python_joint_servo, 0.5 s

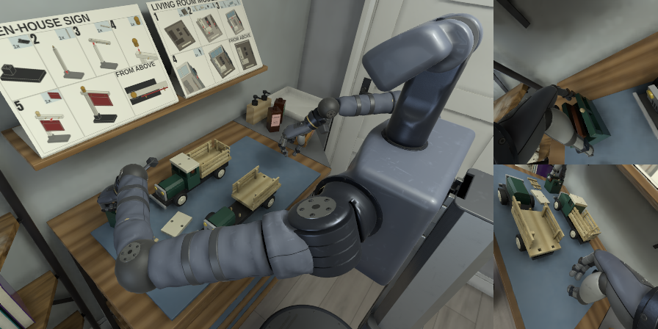R joints 34 79 -49 127 66 -48 14, 430 -269 150, 0 0 -100, 82 58 0, 16, tips 14 32 124, 24 62 126, 7 62 125, -10 40 66, -21 39 59. L joints 63 41 -73 74 39 -61 59, 683 304 88, 0 0 -100, -95 -32 0, 96, tips 15 12 123, 24 -106 124, 6 -106 125, -10 -40 66, -22 -39 60. Torso joints 799. Base. Camera -21 541 820, 49 -60 -63, -75 -66 5
right.servo_j([0.591, 1.386, -0.855, 2.223, 1.148, -0.834, 0.239])
right.gripper.move(0.016)
right.move_thumb(0.014, 0.032, 0.124)
right.move_index(0.024, 0.062, 0.126)
right.move_middle(0.007, 0.062, 0.125)
right.move_ring(-0.010, 0.040, 0.066)
right.move_little(-0.021, 0.039, 0.059)
left.servo_j([1.100, 0.714, -1.273, 1.289, 0.688, -1.071, 1.037])
left.gripper.move(0.096)
left.move_thumb(0.015, 0.012, 0.123)
left.move_index(0.024, -0.106, 0.124)
left.move_middle(0.006, -0.106, 0.125)
left.move_ring(-0.010, -0.040, 0.066)
left.move_little(-0.022, -0.039, 0.060)
torso.move(0.799)
base.move(0.000, 0.000, 0.000)

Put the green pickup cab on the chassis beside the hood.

right.servo_j([0.592, 1.383, -0.855, 2.220, 1.149, -0.836, 0.237])
right.move_index(0.023, 0.062, 0.126)
left.servo_j([1.068, 0.692, -1.276, 1.245, 0.663, -1.027, 1.043])
left.gripper.move(0.057)
left.move_thumb(0.016, -0.026, 0.127)
left.move_index(0.023, -0.086, 0.128)
left.move_middle(0.006, -0.085, 0.125)
left.move_ring(-0.010, -0.040, 0.062)
left.move_little(-0.021, -0.039, 0.056)
base.move(0.000, 0.000, 0.001)
